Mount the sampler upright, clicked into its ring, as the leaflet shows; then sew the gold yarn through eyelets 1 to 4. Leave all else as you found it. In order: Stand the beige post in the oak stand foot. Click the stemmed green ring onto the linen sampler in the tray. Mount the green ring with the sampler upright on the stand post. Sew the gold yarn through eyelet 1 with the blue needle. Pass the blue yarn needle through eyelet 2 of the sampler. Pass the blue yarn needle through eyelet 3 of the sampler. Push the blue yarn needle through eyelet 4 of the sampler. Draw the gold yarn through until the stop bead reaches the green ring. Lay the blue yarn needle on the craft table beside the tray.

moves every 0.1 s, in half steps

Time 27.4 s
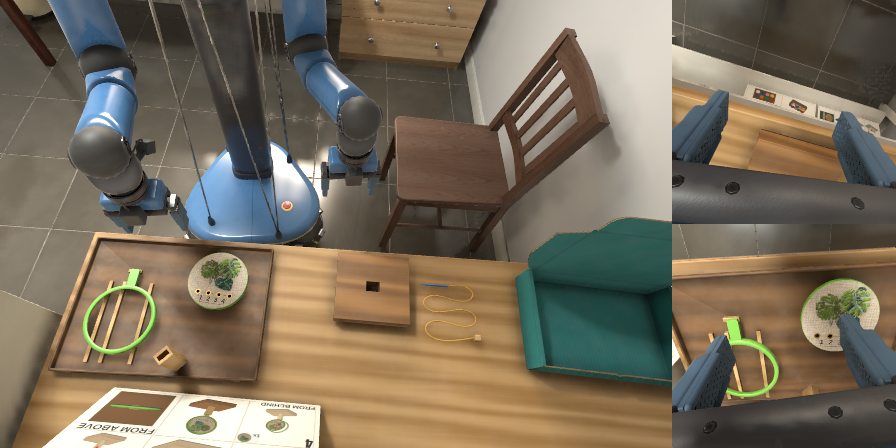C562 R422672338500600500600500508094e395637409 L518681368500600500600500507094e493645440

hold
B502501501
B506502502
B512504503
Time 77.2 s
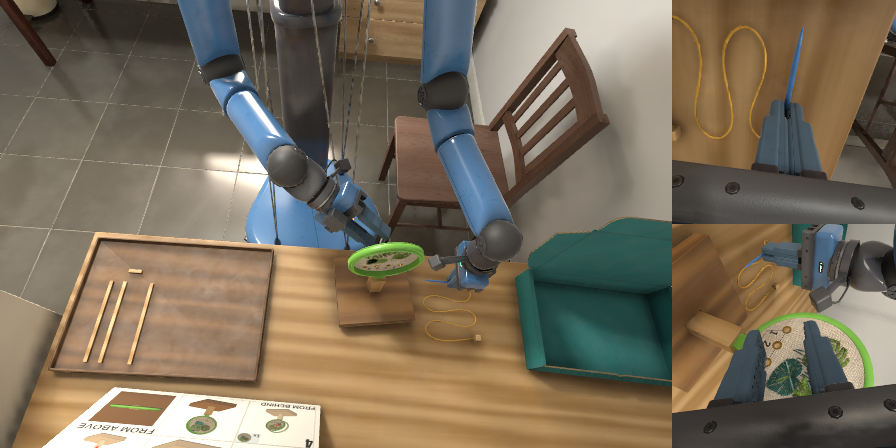C562 R533668331579548462554416507036e448646421 L581705322499600499509501600003e564634399

R548530489507490505500 L493416469492546536500
R530518478 L491412464486556540500
R515508484 L481414462478562539500
L469422460471564536500
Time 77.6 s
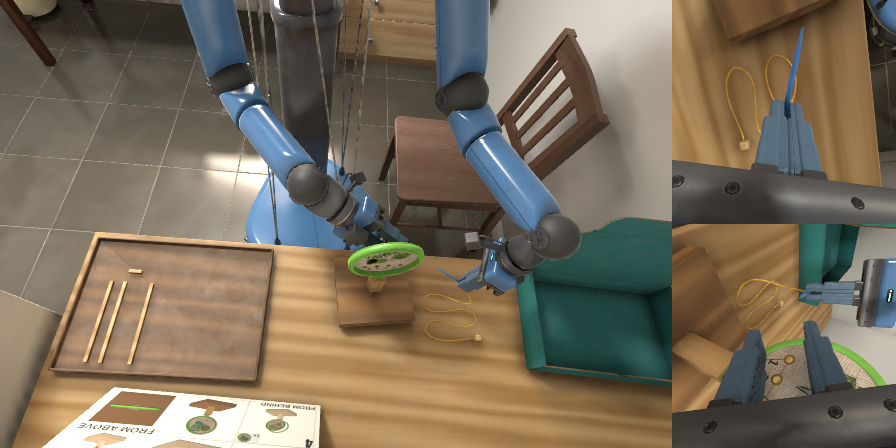C562 R543674329580552469557418507036e452645414 L579685313468595495547520586003e571629392

R498498499 L450446452463562533500
L432470443458560530500
L420484442454560529500
L415486449453556526500
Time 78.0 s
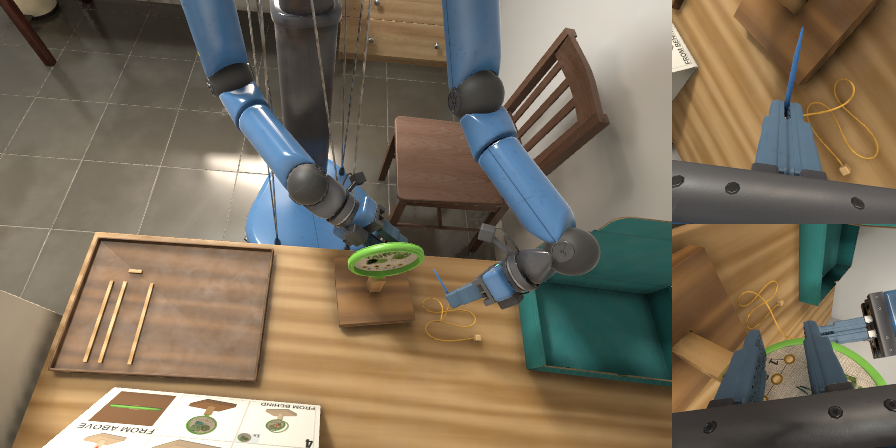C562 R543674329580552469557418507036e452645414 L567677303446583490569551551003e573622383

L408488466461548523500
L405488484472540517500
L432492507484522509500
L466496525495508502500
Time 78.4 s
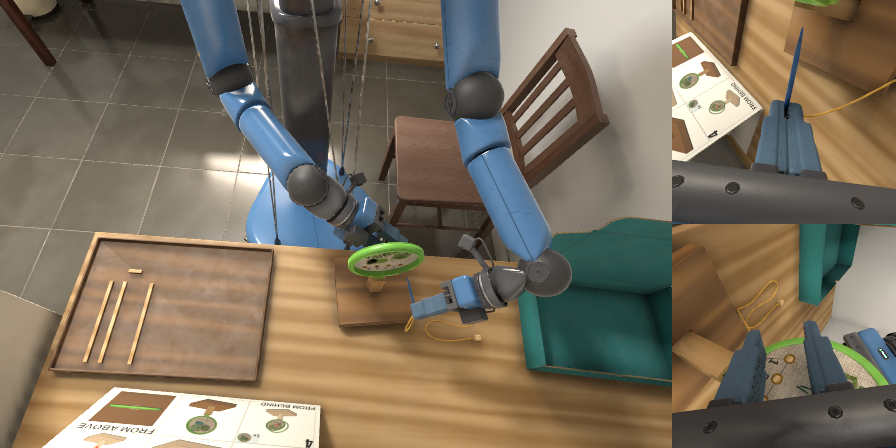C562 R543674328580552469557418507036e452645414 L547674297430571490570570509003e569619380

L489500523
hold
hold
hold
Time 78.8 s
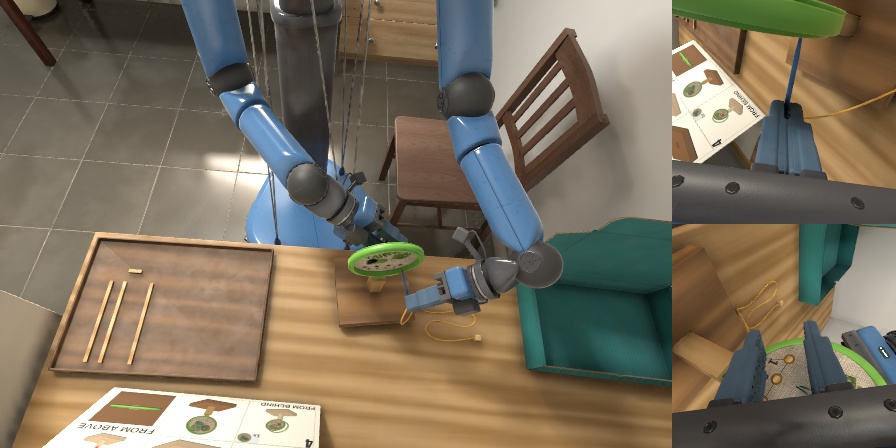C562 R543674329580552469557418507036e452645414 L545674300430571491570571508003e568622382

hold
hold
hold
hold
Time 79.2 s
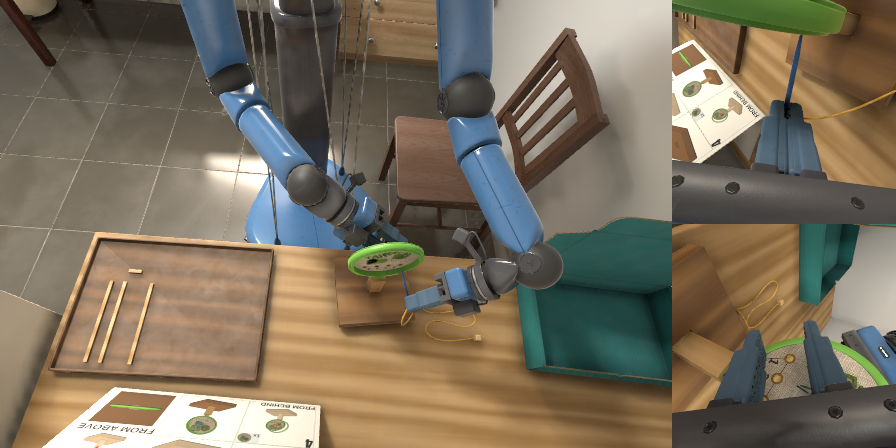C562 R543674328580552469556418507036e452645414 L545674300430571491570570509003e568622382

hold
hold
hold
hold
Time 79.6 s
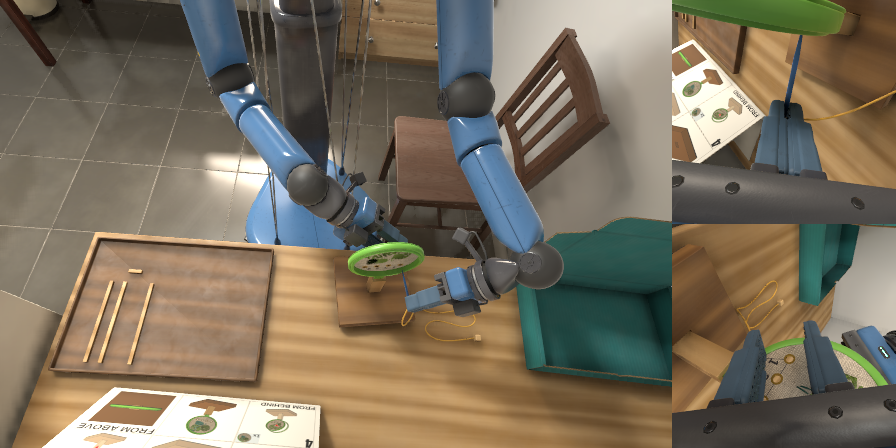C562 R543674328580552469557418507036e452645414 L546674300430571491570571509003e568622382

hold
hold
L500498500
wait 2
R502502494500502500482 L496500505500504500500
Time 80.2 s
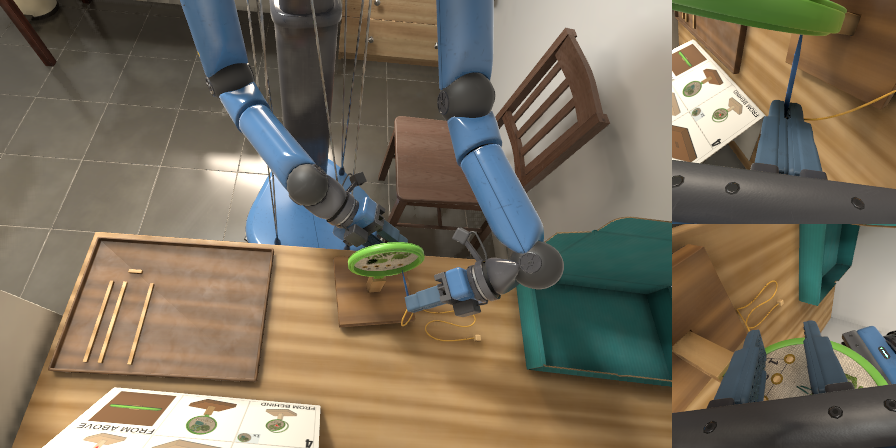C562 R543674328580552469557418507036e452645414 L545674300430571491570571508003e568622382

R507504488500504500500 L494500510500508500500
R510504485500504500500 L494500519
R509504484500504500500 L498500527
L499500536
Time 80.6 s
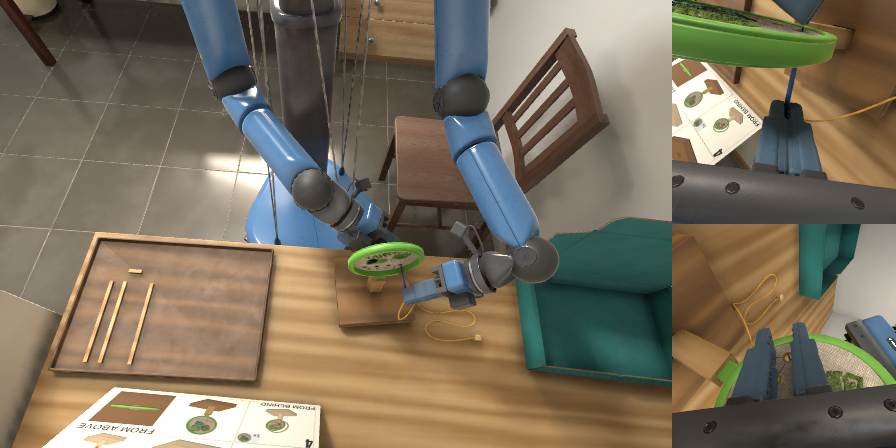C562 R544675325579552467557418505018e454645411 L544674305430571493571570506003e567625385

L497498540
L494500541
L495500539
R500500500 L497500523
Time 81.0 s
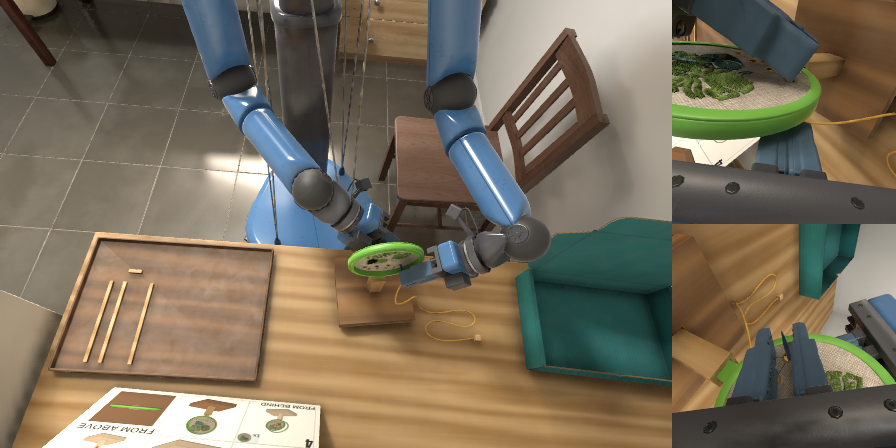C562 R544675325579552467557418505018e454645411 L544674312430571493571570506003e565631394

L500500506
hold
hold
R500498500500500500482
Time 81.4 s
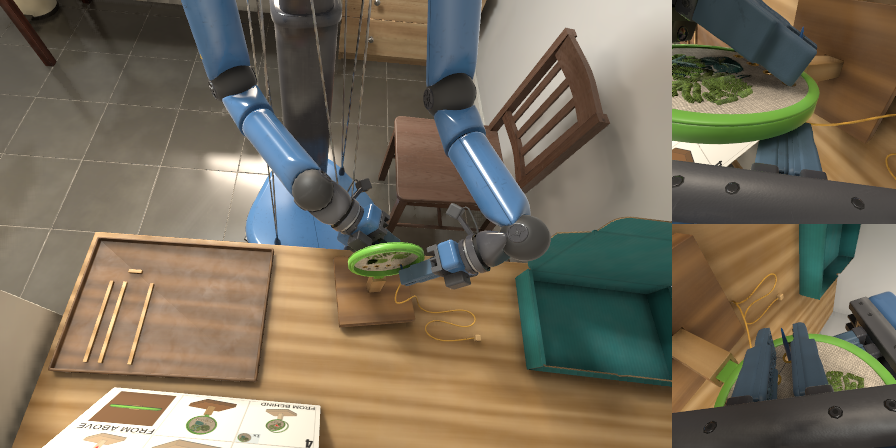C562 R545675325579552467557418505018e454645411 L544674313430571494571571506003e565632395

hold
hold
hold
hold
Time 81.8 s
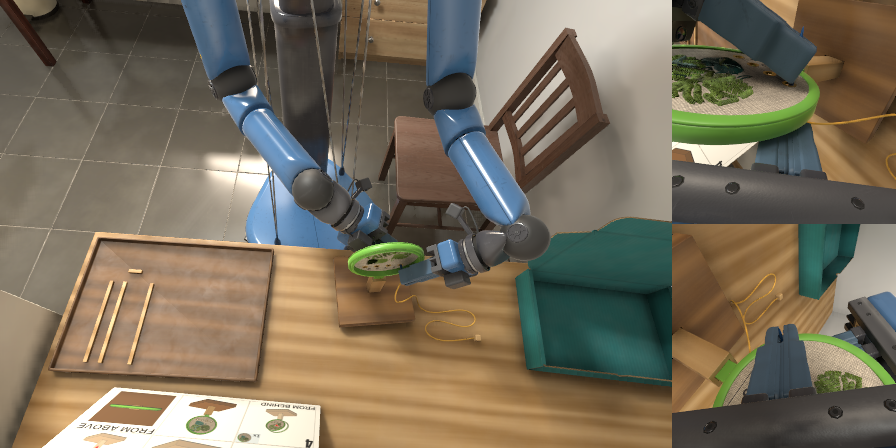C562 R545675325579552467557418506002e454645411 L544674313430571494571570506003e565632394

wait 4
L500498500500500500517
hold
hold
hold
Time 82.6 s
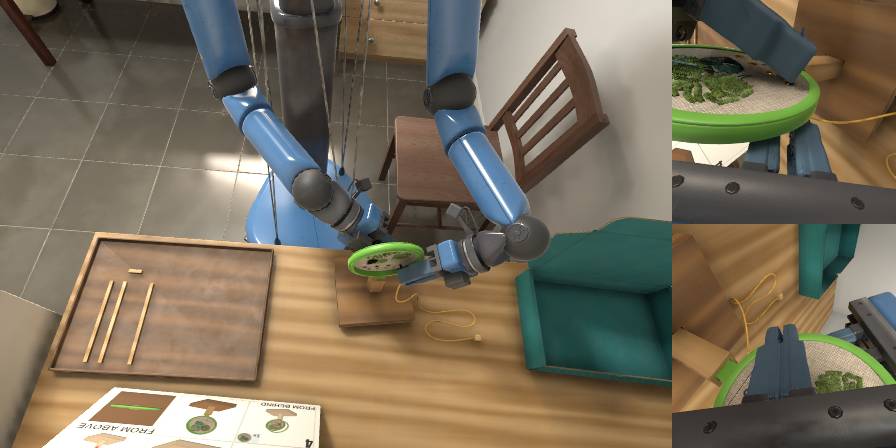C562 R544675325579552467557418505002e454645411 L544674313430571494571570506020e565632394

hold
hold
L499500502
hold
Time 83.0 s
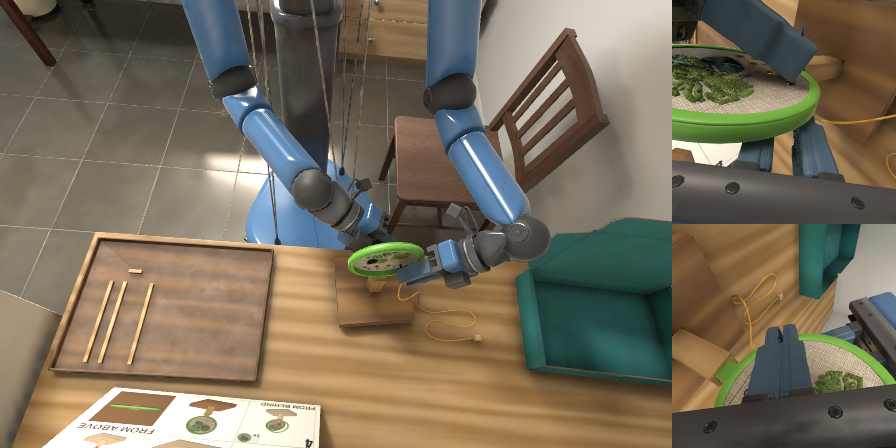C562 R544675325579552467557418505002e454645411 L544674313430571494571570506020e565632395

R499500513 L507490494500500500510
R499500536 L521472480
R494494553505504498500 L537450478493500501500
R487486555514510491500 L550430488482502508500
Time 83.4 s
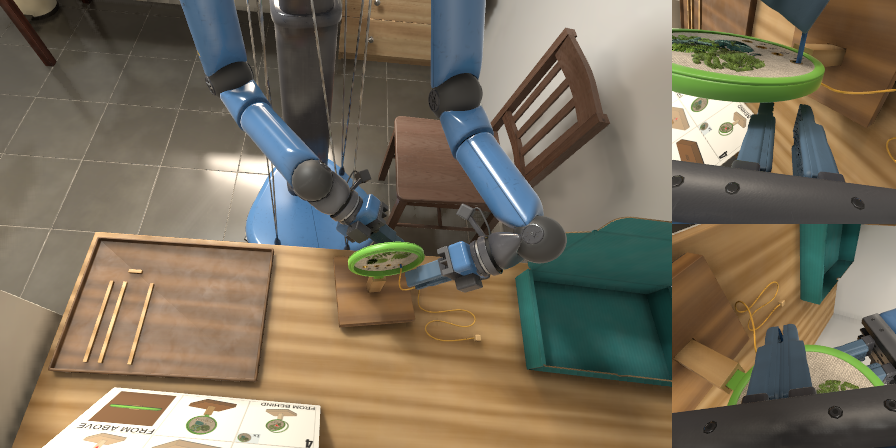C562 R544675332578552466556417503002e451646417 L548668310429570492570571505021e567629392

R477470553534518479500 L553422502466506515500
R464450548557530465500 L549422513449516520500
R456436545573536458500 L531436530437522524500
R454432544576536455500 L507456546433524523500
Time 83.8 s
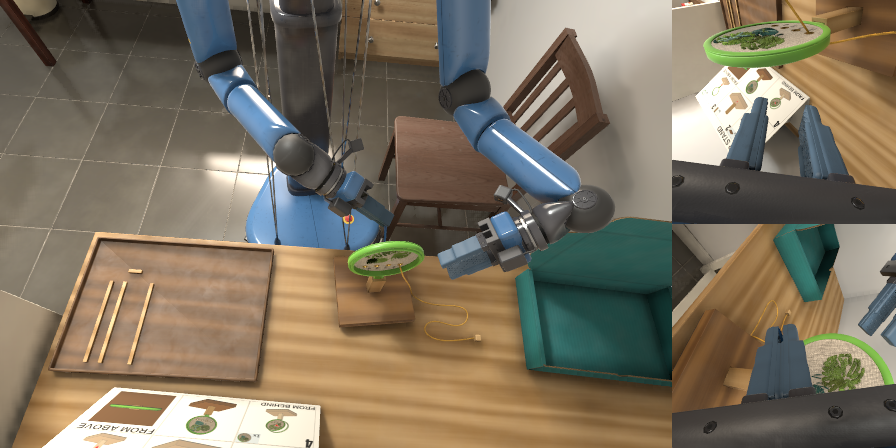C562 R536665343583547469533415459002e444646427 L558652313419554477559576471030e573632398

R452432545577536453500 L480478561432518520500
R452432545579534454500 L457494571431510517500
R452430545579528454500 L442506576429506515500
R451430547579526454500 L436512574429502515500
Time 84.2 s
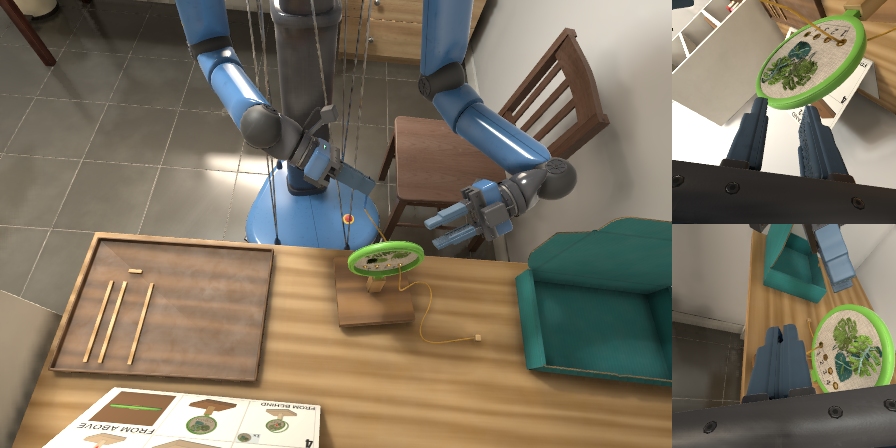C562 R527651351589536471496444417002e439644440 L552649325412531465547559434030e565642419

R454436540574522456500 L434518568430496513500
R459450527568518460500 L432522561434490508500
R468470509551512469500 L428524555438484505500
R480492492531508482500 L427526553438478503500
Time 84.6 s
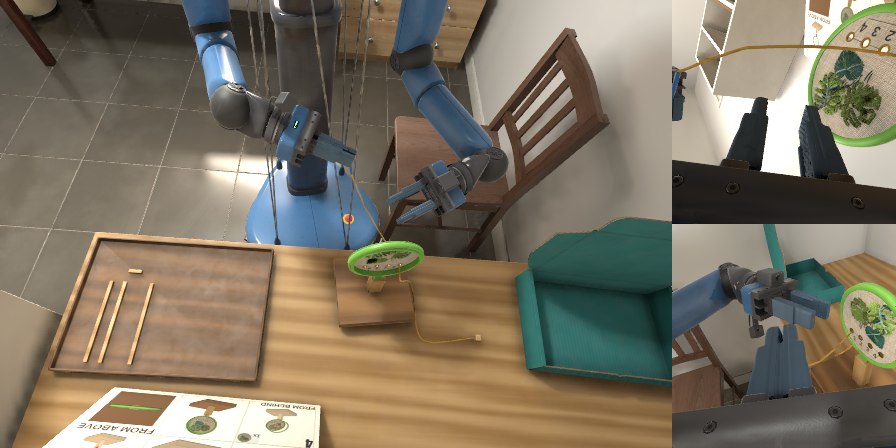C562 R517639359594523473473499404002e439642449 L537653340412503452548522415030e553646442

R488514476514504491500 L428530551445476502500
R494528465506502496500 L428530551456480502500
R498534461 L447524541470486501500
R497536458 L477512519
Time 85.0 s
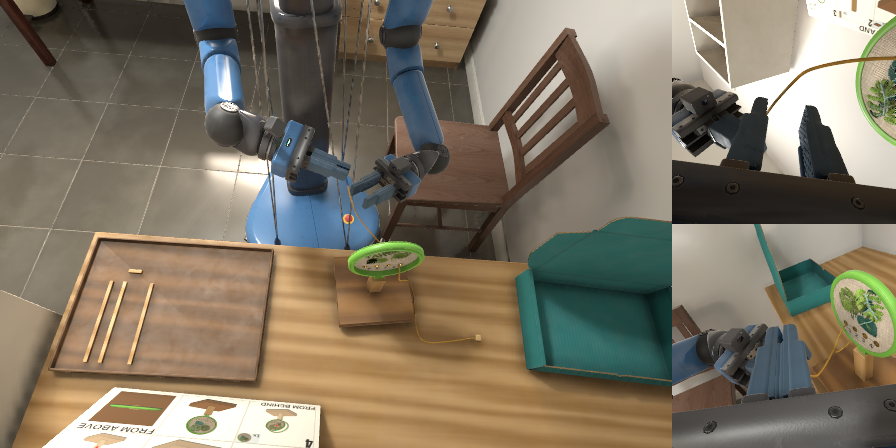C562 R514643352594520473470512405002e442643445 L520660352422480441562490422030e549644459

R498530467 L497502503
R500514485
L500500500500500500500
hold
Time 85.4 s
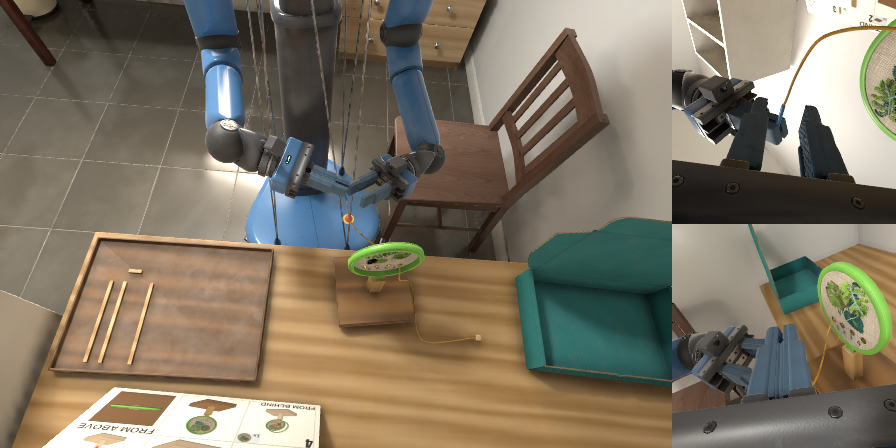C562 R514647347594520473470512405002e443644441 L520660352422480440562489423030e549644460

hold
hold
hold
L487496490500500500486
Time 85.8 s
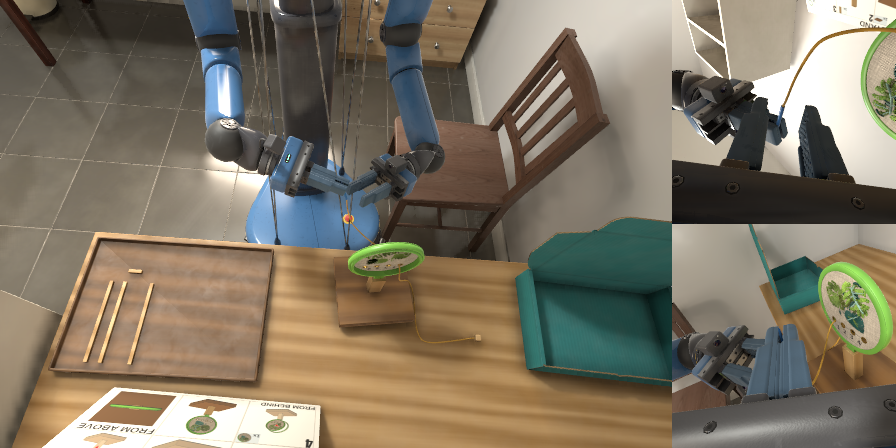C562 R514647348594520473470511405002e443644442 L520660352422480440562489423030e549644460

L475492481
R500500500 L471490480
L473490481
L485494490
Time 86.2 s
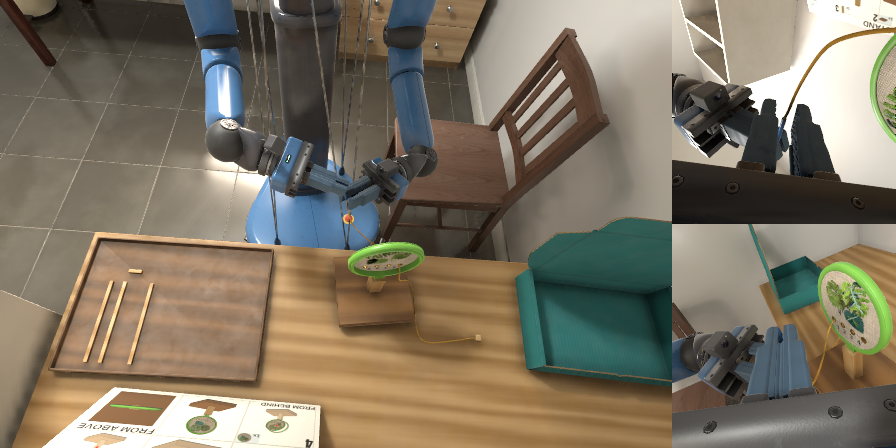C562 R514647348594520473470511405002e443644442 L514659348422480441562489423016e551645458

L496498499500502500500
L500500500
L500500500500500500484
hold
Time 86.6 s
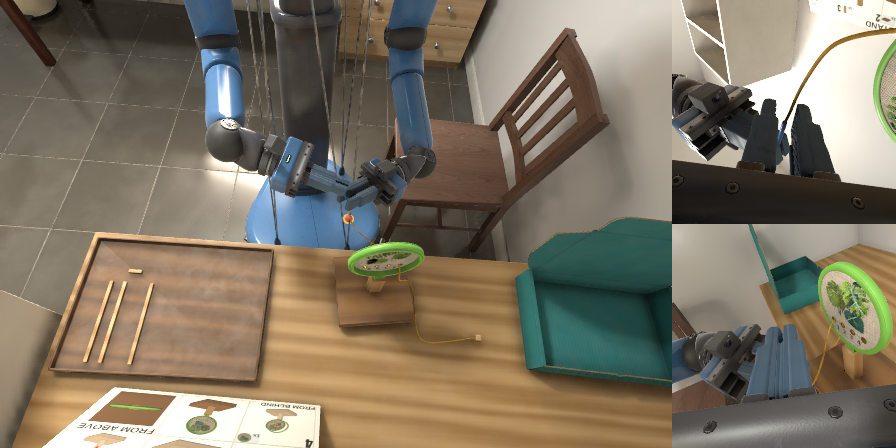C562 R514647348594520473470511405002e443644442 L513658347422480441562489422016e551645457

hold
hold
hold
hold
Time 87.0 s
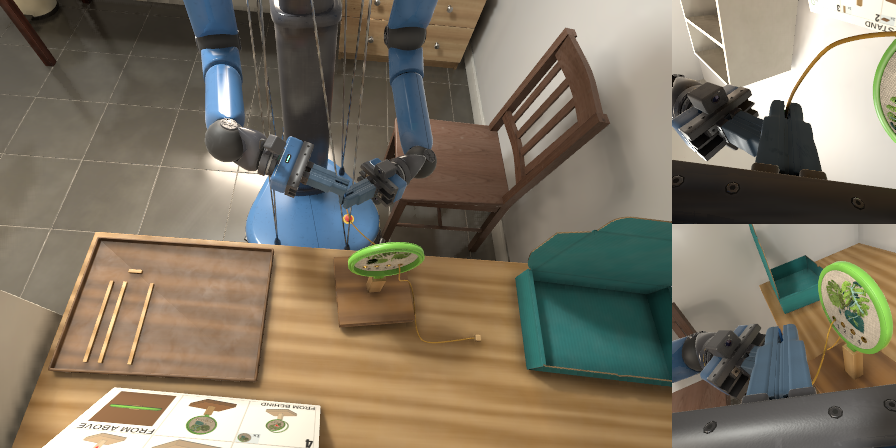C562 R514647348594520473470512405002e443644442 L513658347422480441562489422003e551645457

hold
L500498500
hold
hold
R500500500500500500520
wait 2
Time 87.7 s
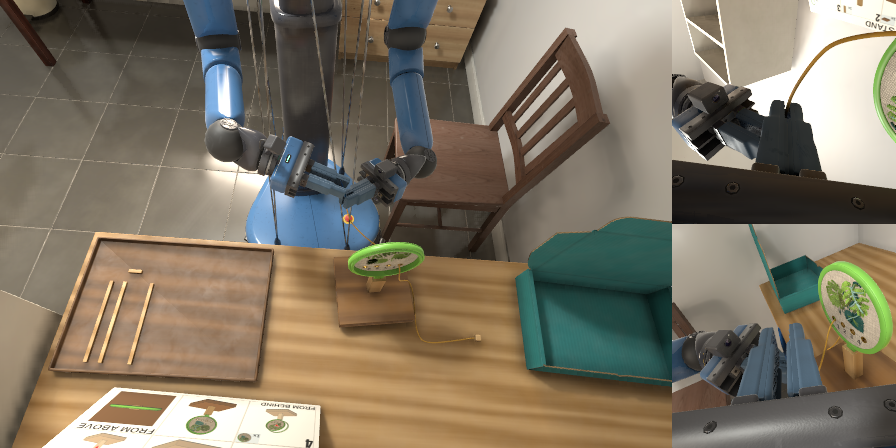C562 R514647348594520473470512405019e443644441 L513658347422480441562489422003e551645457

L500500500
hold
hold
R495498502
R468492509
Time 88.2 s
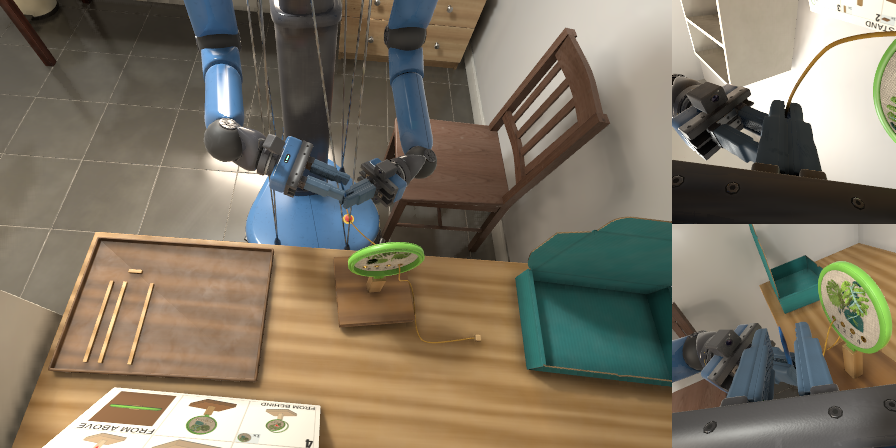C562 R513647348594520473470512405022e443644442 L513658347422480441562489422003e551645457

R442490509495496502514 L503502499506502500500
R456502480473484515500 L514512497534510507500
R483516441448470527500 L527524496562518512500
R501528416437460533500 L535530493577516513500
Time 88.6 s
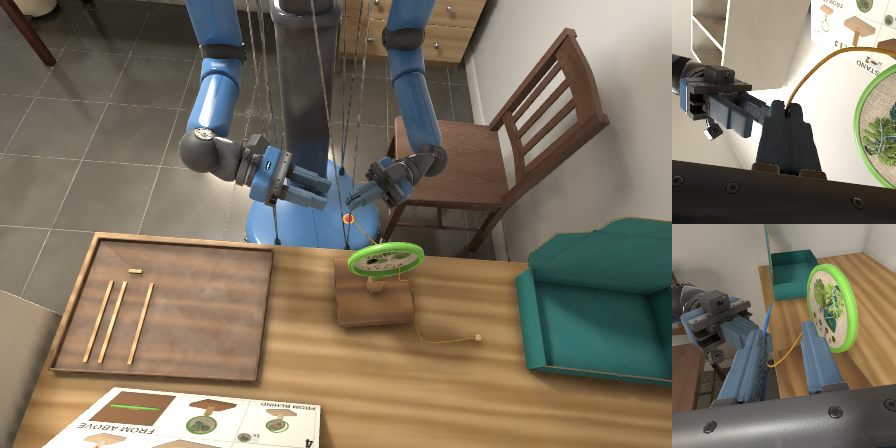C562 R505648341595527482486482403036e446645434 L517662347418493444554518418003e550645456

R507532408435458534500 L537532489581512513500
R507532408435456532500 L534530490581504513500
R506530410434452530500 L533528494582496511500
R510528416433448527500 L532526496580488510500
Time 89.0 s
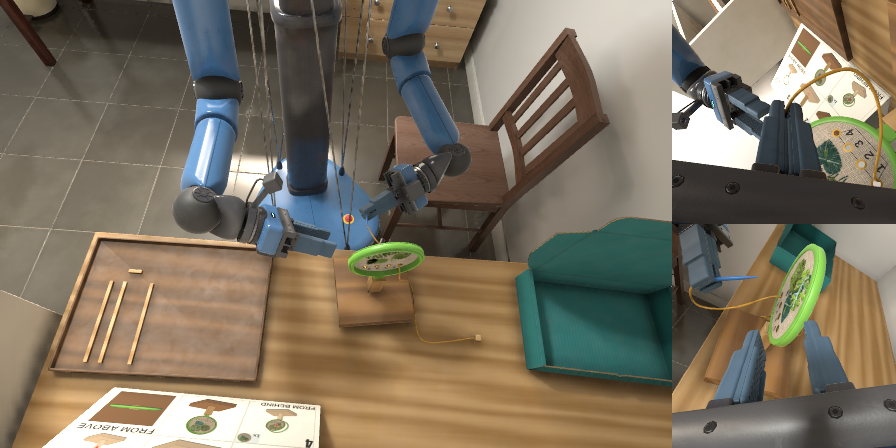C562 R507656320590543498527438426036e448644404 L525669345417519448549568445003e550645451

R516530422436448526500 L532526496579482508500
R530532436439444523500 L531526493573478506500
R545534453441442519500 L530522490562476506500
R566536475447442515500 L523516481546482503500
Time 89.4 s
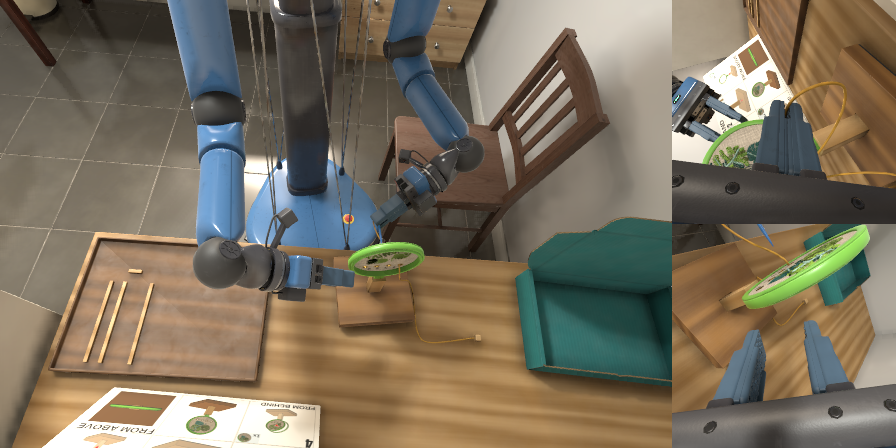C562 R516663308581558512559422480036e453636381 L532674343424541450550586494003e551646449

R581538491456448513500 L515508474530488501500
R590536497474466507500 L507504481514494501500
R590536501490484503500
R568532514 L499498502
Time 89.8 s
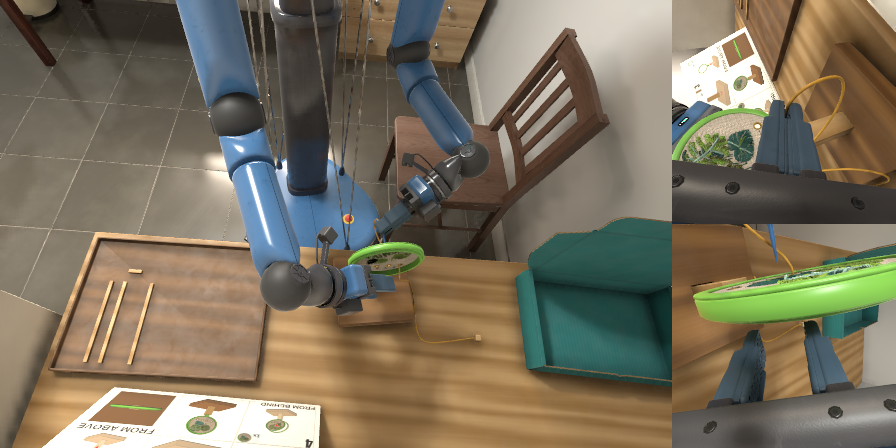C562 R535672308574564520564424507036e464629372 L533675340425546452550587505003e552646444

R539524526
R515512521
hold
R498500499
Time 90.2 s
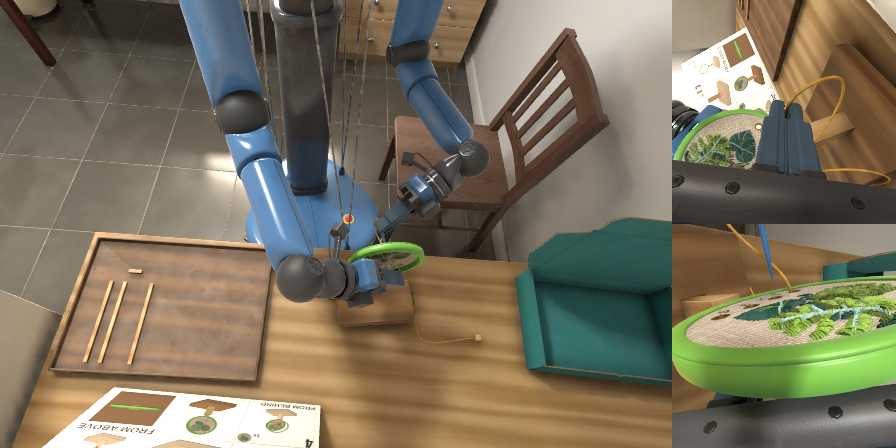C562 R538674311574564519564423506036e466630374 L533675340425546452550587504003e552646444

hold
hold
hold
R504500506500500500481 L502500494
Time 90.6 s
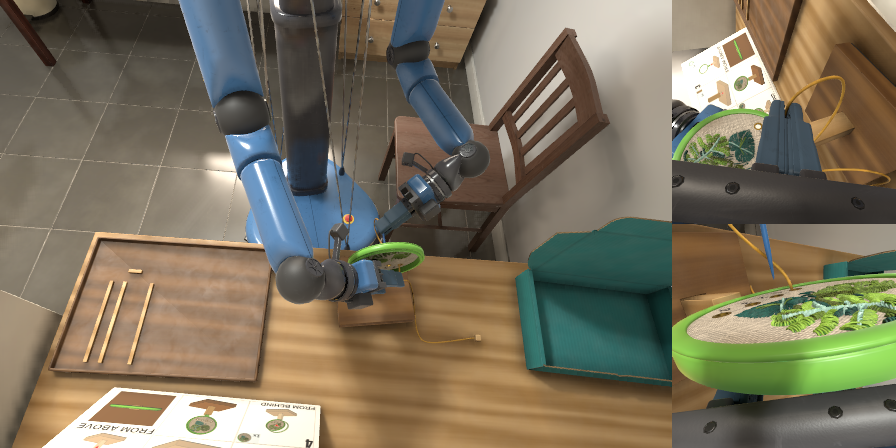C562 R538674311574564519564423506036e466630374 L533675340425545452550587504003e552646444

R506502511 L503500486501502498500
R506504513 L503500477
R504504510501502498500 L502500468
R504502506 L502500462
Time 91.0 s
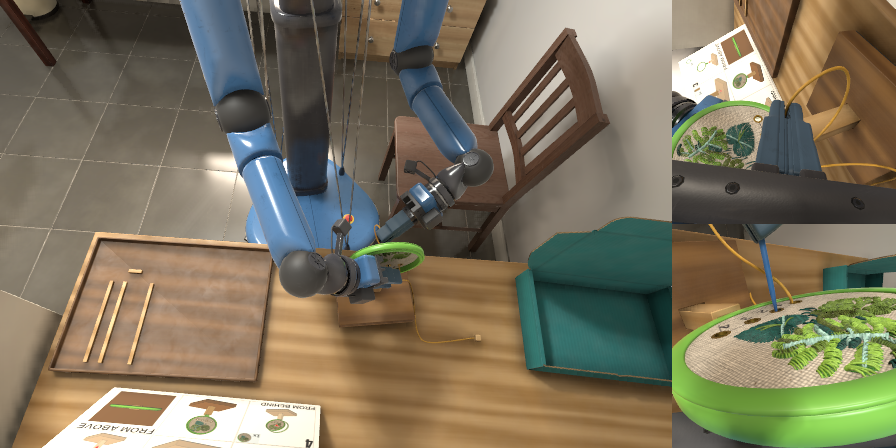C562 R540675314575563519564423505017e466631376 L534675334425546453550586504003e554646439

L504498457
L505498455
L504500457
L502500473
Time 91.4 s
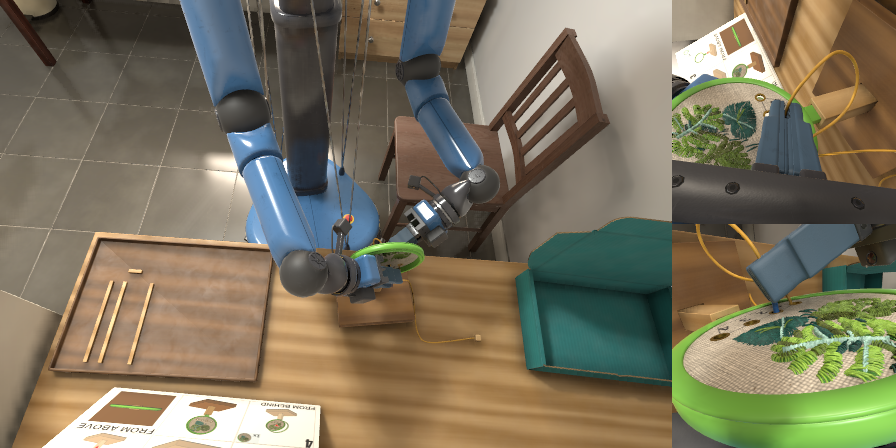C562 R540675314575563519564423505017e466631376 L535675324425546453550586504003e557645430

hold
hold
R499498502498500499483
hold
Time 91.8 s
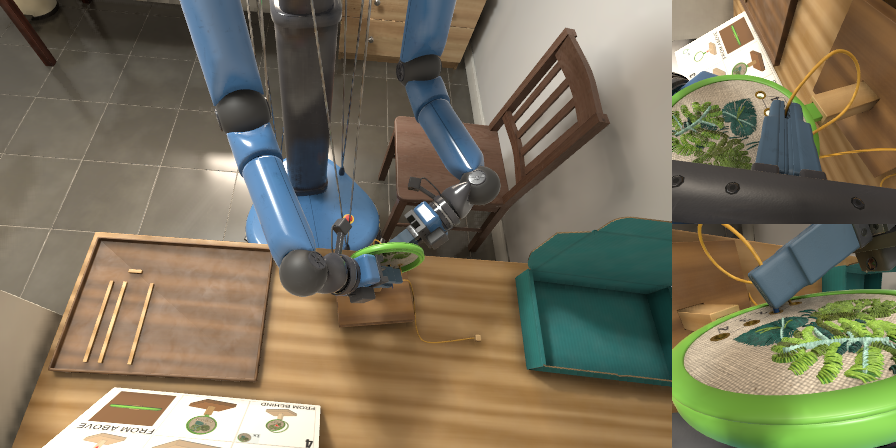C562 R540675314575563519563423506017e466631376 L535675324425546453550586504003e557645429

hold
hold
hold
R500500500
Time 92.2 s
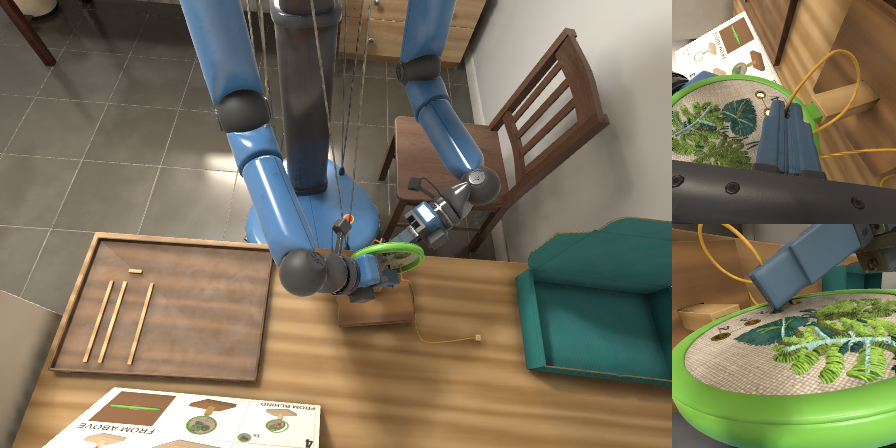C562 R540675314575563519563423506003e465631376 L535675324425546453551586504003e557645429

hold
hold
hold
hold
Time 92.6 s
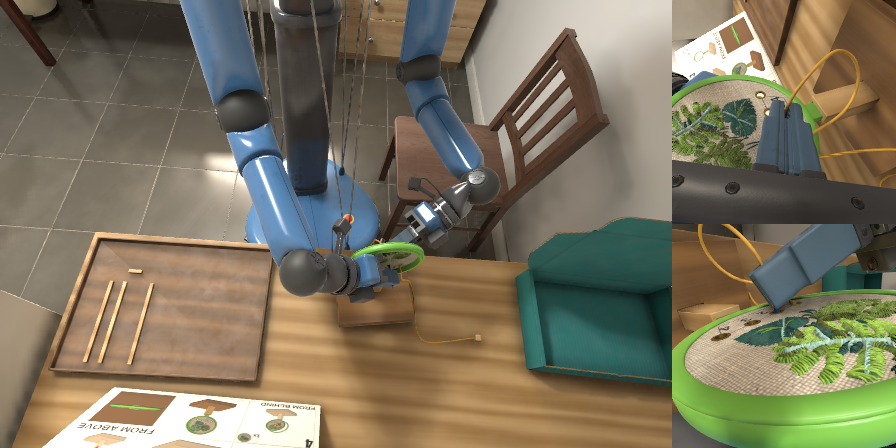C562 R540675314575563519563423506003e466631376 L535675324425546453551586504003e557645429

hold
hold
hold
L500498500500500500517
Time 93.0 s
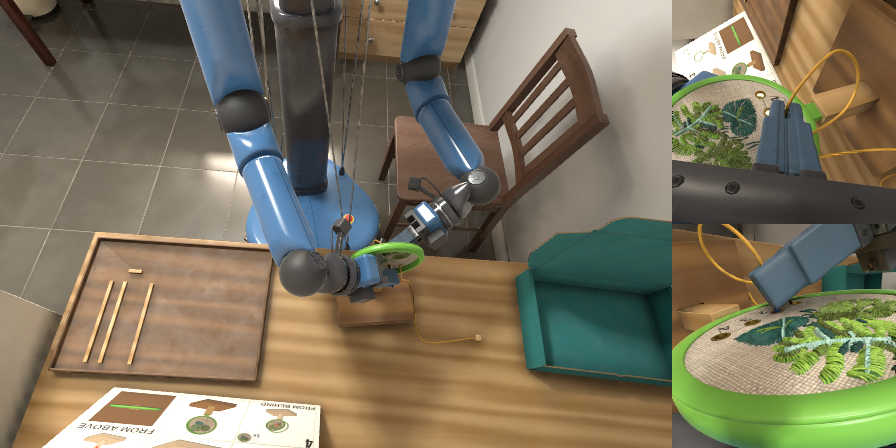C562 R540675314575563519563423506003e466631376 L535675324425546453551586504003e557645429

hold
hold
hold
L499500502
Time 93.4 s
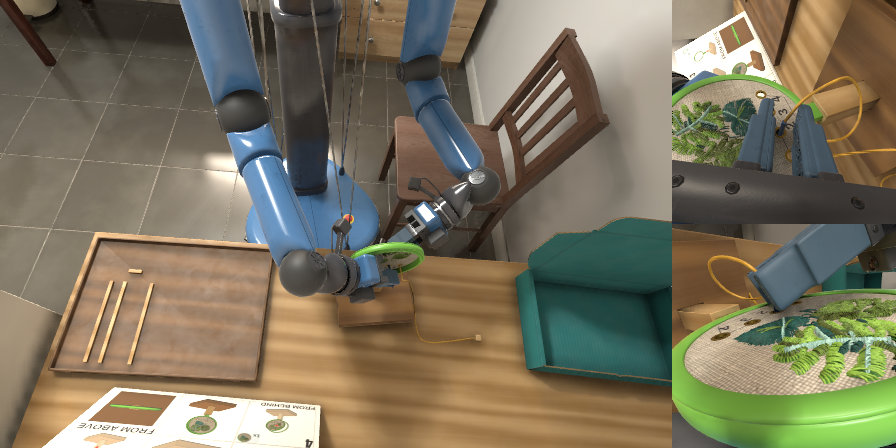C562 R540675314575563519563423506003e466631376 L535675324425546453551586504020e557645429

hold
hold
hold
R501498487 L509490510500500500510
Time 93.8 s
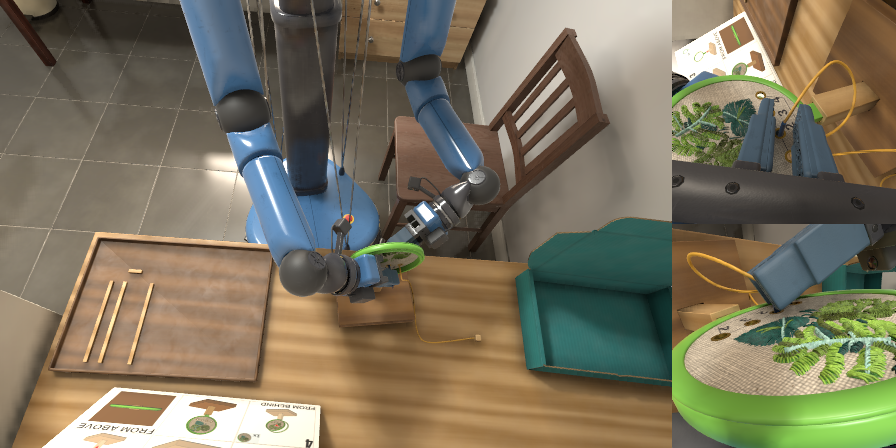C562 R540675313575563519563423506003e466631376 L535675324425546453551586504020e557645429

R503500465 L524474527
R504494452496500500500 L540456533508496512500
R502484451488498497500 L550436531522492532500
R501464460469496492500 L552426516534486550500
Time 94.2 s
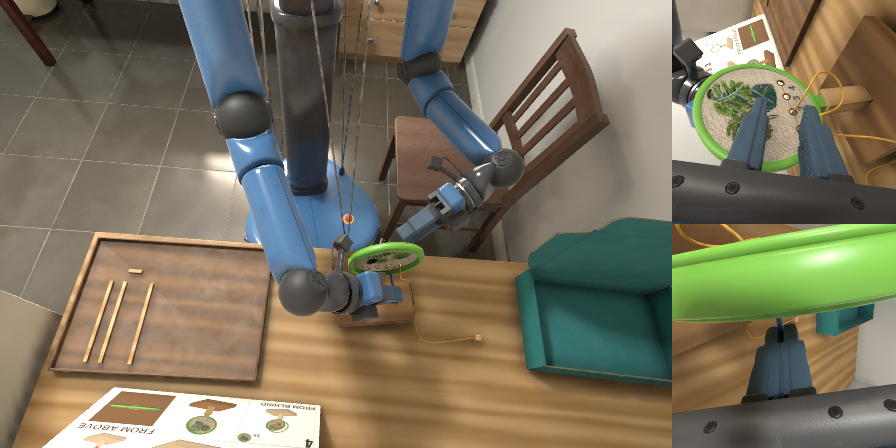C562 R541673303576563515561422512003e468625369 L544663331420539454536592516030e557645431

R500436474446492485500 L550428494545478559500
R497416486431490479500 L546434475552476564500
R497408492425490477500 L543436463554478565500
R497406492424490480500 L524442451556480563500
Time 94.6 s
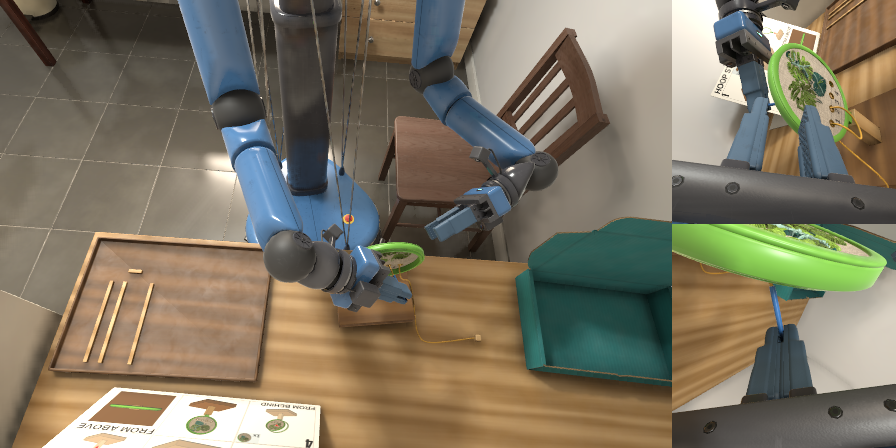C562 R540655300585552490548432556003e463633378 L554649325415517450485583554030e563644424

R497406492423492482500 L495448442558484564500
R496404494422494484500 L471454437559488567500
R495404496423496487500 L459458436559494567500
R494402498423498487500 L452458438558496564500
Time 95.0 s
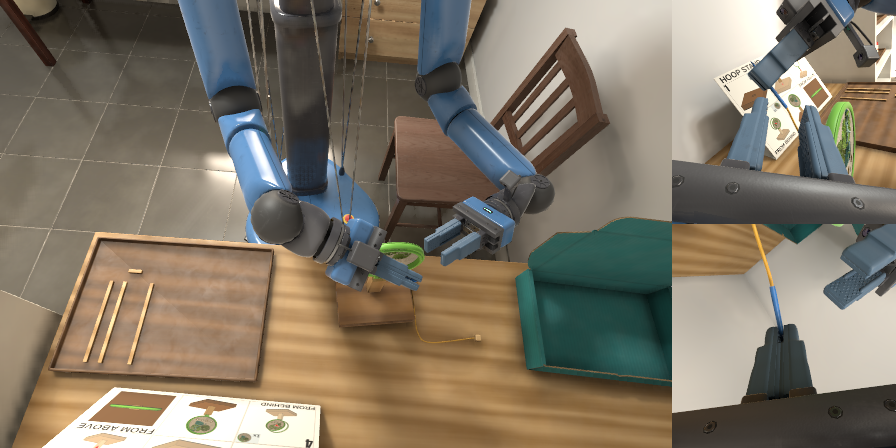C562 R539633298591530470539471587003e460638387 L548639311415497447450534579030e565641416

R494402500421500488500 L446458435556498559500
R494424500439500491500 L457468451541500544500
R498464499472500495500 L479484477518500520500
hold
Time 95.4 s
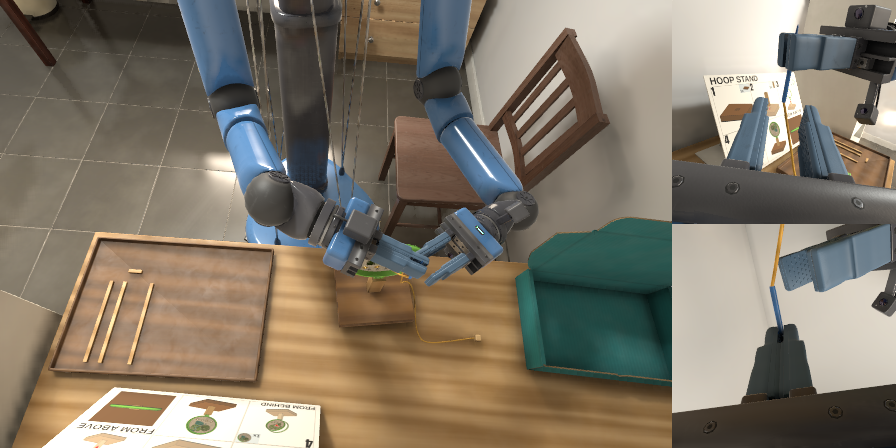C562 R538621298592512462538501592003e458640391 L540633302417488445445500584030e564640410

R502500501
L501500503500500500500
hold
L499500502
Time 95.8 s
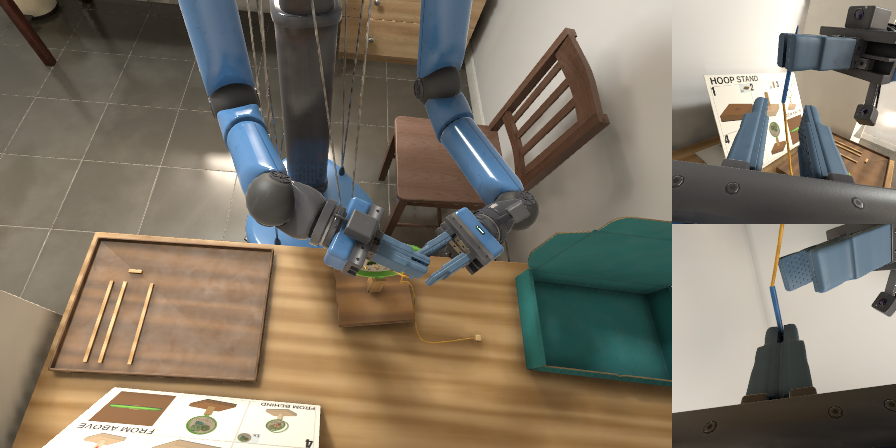C562 R538621298592512462538500592003e458640391 L541633302417487445445500584030e564640410

hold
hold
hold
hold
L486498492500500500486
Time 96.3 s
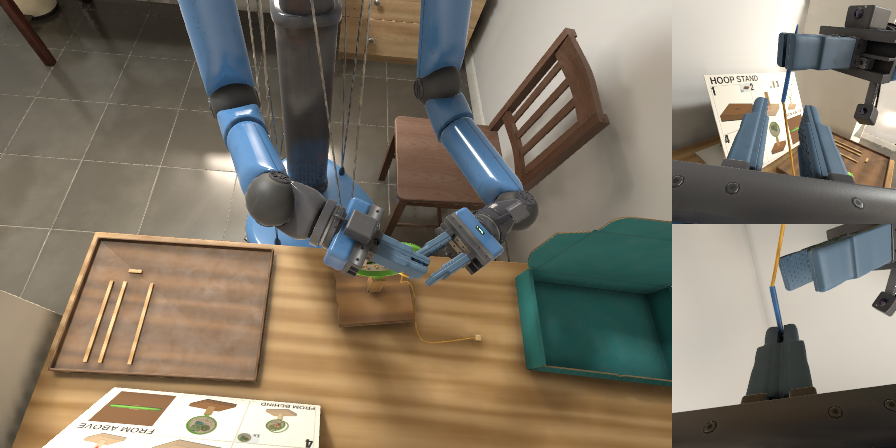C562 R538621298592512462538500592003e458640391 L540633302417488445445500583030e564640410

L474496483
L470494479
L471496480
L483498489
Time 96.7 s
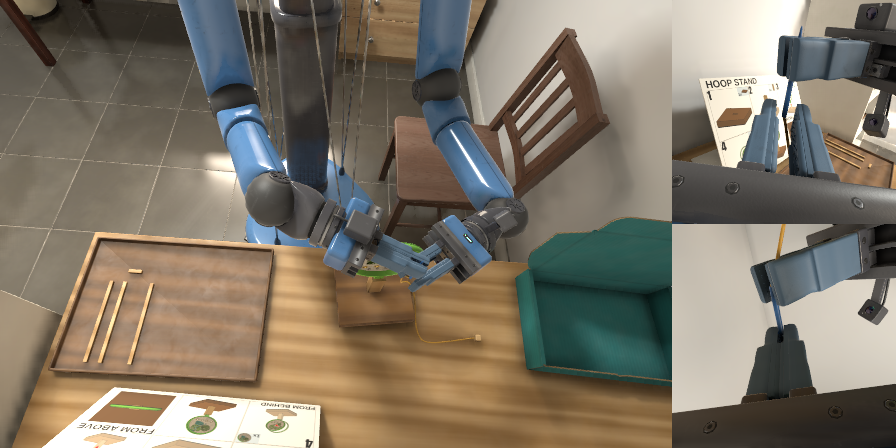C562 R538621298592512462538500592003e458640391 L534633298417488446445500584016e562639407

L495498496
hold
hold
L499500502500500500484
hold
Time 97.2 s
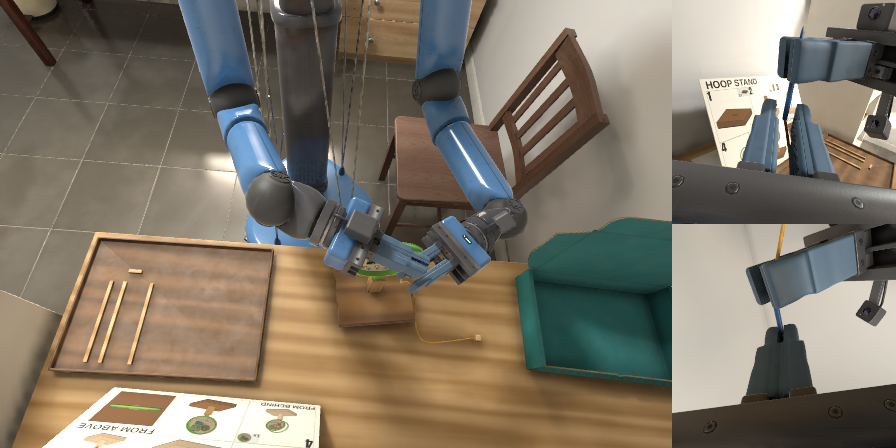C562 R538621298592512462538500592003e458640391 L534632298417488445445500584016e562639407

hold
hold
hold
hold
